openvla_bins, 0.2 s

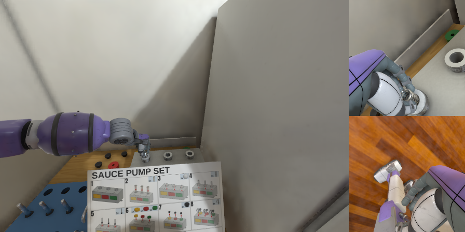R 188 880 171, -28 8 96, -23 96 -15, 30, tips 15 25 124, 21 69 125, 4 69 126, -12 70 122. L -142 178 559, 0 89 45, -17 44 -88, 13, tips 15 -34 123, 24 -62 125, 5 -61 124, -10 -43 55. Base. Camera 1354, 0 -89 -45

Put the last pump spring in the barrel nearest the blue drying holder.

128 128 128 128 128 128 79 128 128 128 128 128 128 128 128 128 128 128 128 128 129 129 128 128 128 0 128 128 128 128 128 128 128 128 128 128 128 128 128 128 128
